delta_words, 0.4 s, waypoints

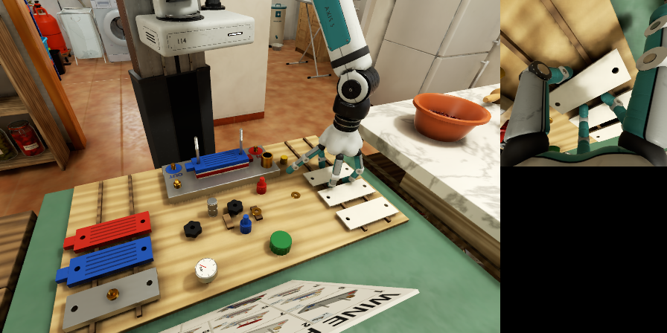R 236 453 536, 0 100 0, 38 0 -93, 65, tips 0 -41 147, 112 -36 130, 23 33 146, -24 33 146, -113 -37 129. Base. Camera 481, 2 63 78, 100 -3 0

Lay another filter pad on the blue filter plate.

R right 0 close 22t500509498i497501503m496494499r505493499l504501503 B500500500
